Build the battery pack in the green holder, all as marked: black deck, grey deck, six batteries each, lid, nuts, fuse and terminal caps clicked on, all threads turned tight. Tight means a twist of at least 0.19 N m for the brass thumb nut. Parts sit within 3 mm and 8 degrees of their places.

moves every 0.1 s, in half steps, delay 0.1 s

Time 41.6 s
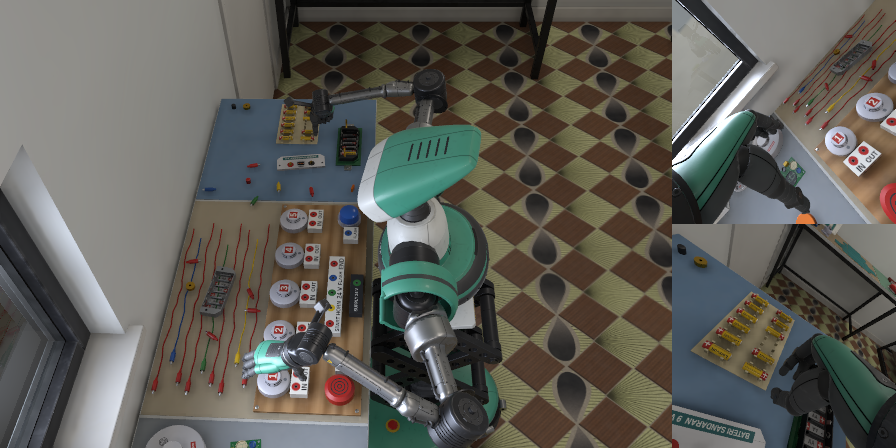C550 R468876670489599497505503600010t515529624i515564625m507544575r490540566l478539560e558811639 L456829423499600500595501469096t515512623i521394624m504394625r487393622l472396602e549816386

R475528516505500505500
hold
R500500500
hold
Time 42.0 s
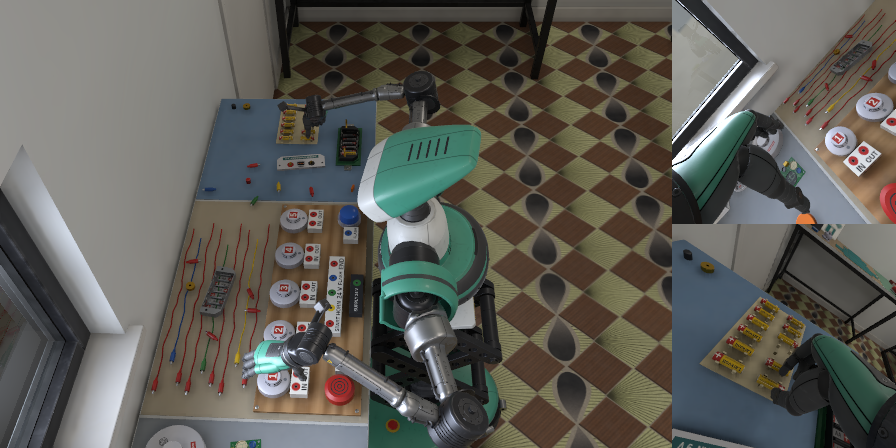C550 R463880673487599500505501600010t515529624i515564625m507544575r490540566l478539560e551814640 L456829423499600500595501469096t515512623i521394624m504394625r487393622l472396602e549816386

R500502500
R500516500
R500528500
R500530500
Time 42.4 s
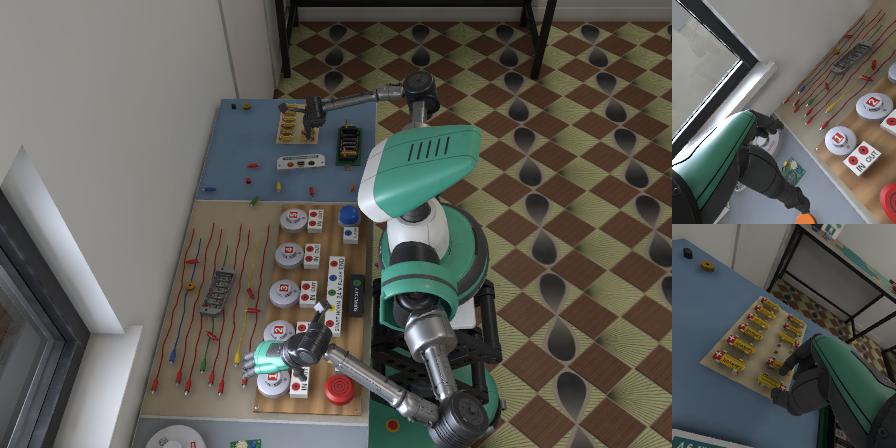C550 R463882673487599500505501600010t515529624i515564625m507544575r490540566l478539560e551814640 L456829423499600500595501469096t515512623i521394624m504394625r487393622l472396602e549816386

R498524500
R500514500
hold
hold
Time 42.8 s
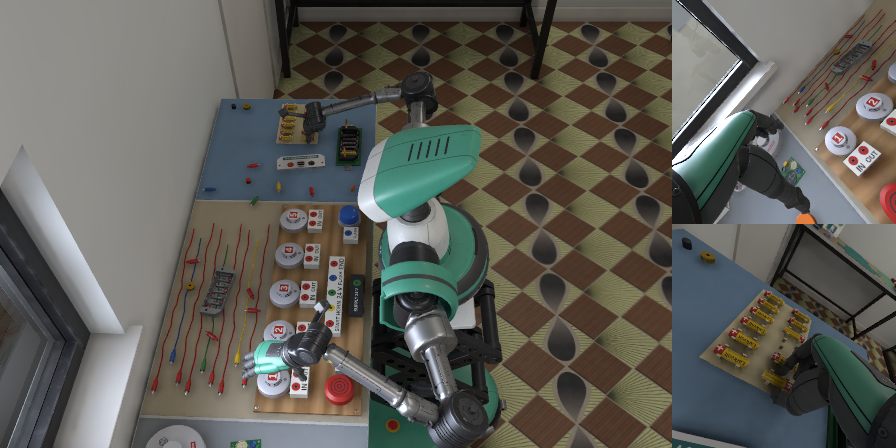C550 R463887673487599500505501600010t515529624i515564625m507544575r490540566l478539560e550814641 L456829423499600500595501469096t515512623i521394624m504394625r487393622l472396602e549816386

R500500500
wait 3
R498500500
hold
Ri499500500
hold
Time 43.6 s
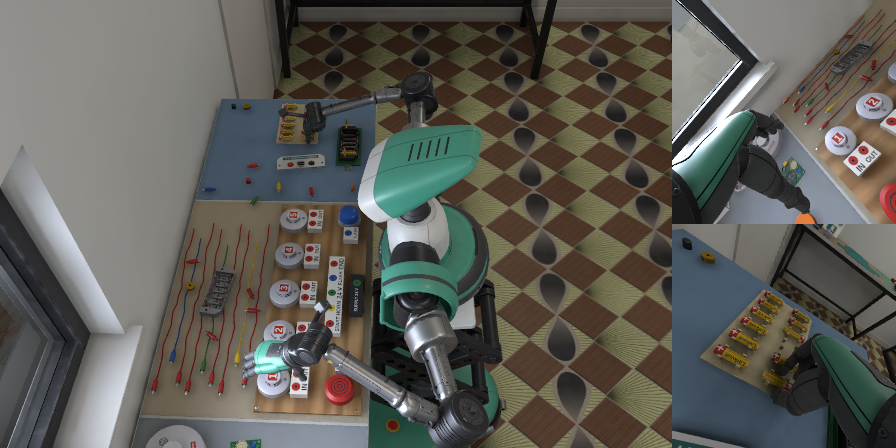C550 R462887673487599500505501600010t515529624i515564625m507544575r490540566l478539560e550814641 L456829423499600500595501469096t515512623i521394624m504394625r487393622l472396602e549816386

hold
Rt500506500i500496500
hold
Rt500501500i500495500
R500502502i500495500
hold
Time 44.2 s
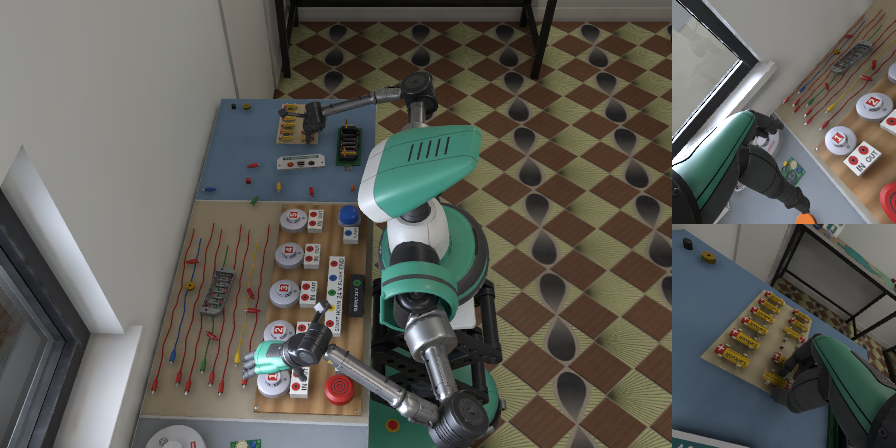C550 R462887673487599500505501600007t515531625i515561625m507544575r490540566l478539560e550814641 L456829423499600500595501469096t515512623i521394624m504394625r487393622l472396602e549816386

Rt501509498i501496499m499500499
Rt501515496i501492496m500500497r500500498l501501498
Rt502520495i502488495r500500497
R500494500m500500497l501500497
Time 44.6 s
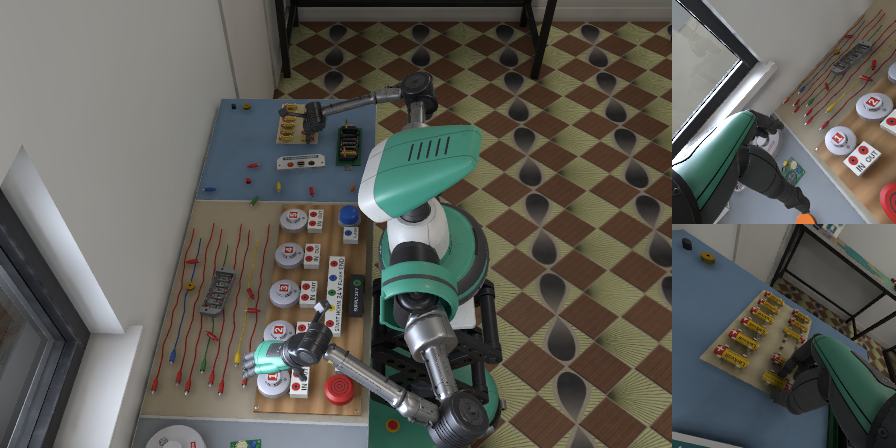C550 R462887673487599500505501600006t515530625i516558625m506544574r490540565l479539559e550814641 L456829423499600500595501469096t515512623i521394624m504394625r487393622l472396602e549816386

R500480502m500500497r500500497l500500498
R505464503502500500500m500500497r500500497l500500498
R508472500t501514495i502486495m500500497l500500498
R504486499502500500500m500500497r500500497l501501498
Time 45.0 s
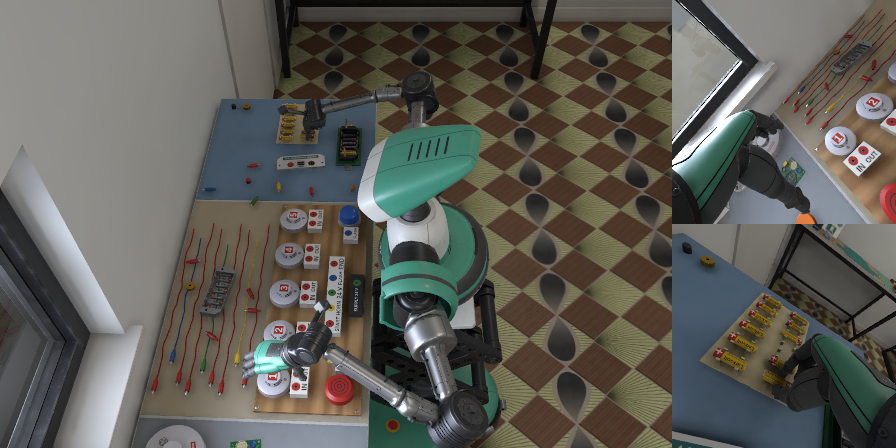C550 R463883673487599500505500600002t515535624i516558625m507544570r490540562l479540556e551814640 L456829423499600500595501469096t515512623i521394624m504394625r487393622l472396602e549816386

Rm500500497l500501498
Rm500500497r500501497l500501498
hold
R500490500m500500497l500501498
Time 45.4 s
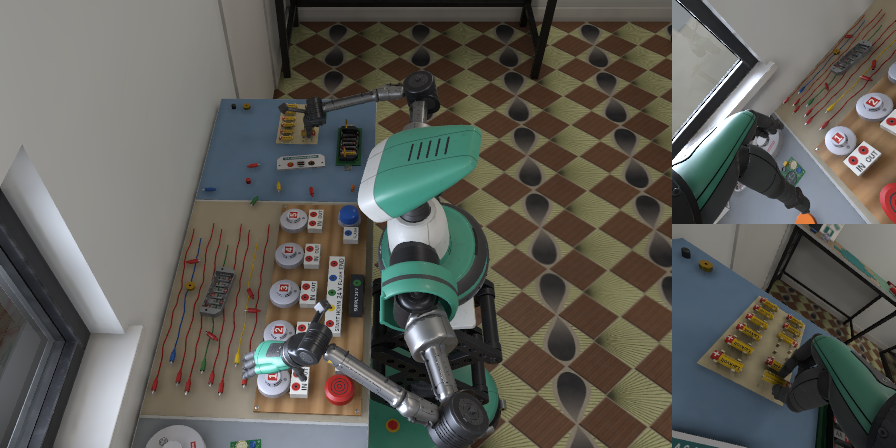C550 R463882673487599501505500600002t515535624i516558625m507544566r491540559l479541553e551813640 L456829423499600500595501469096t515512623i521394624m504394625r487393622l472396602e549816386

R502476500r499501498
R515458501504500499500
R533448500509500496500
R566448501517500492500m500501499r500502499l500500499
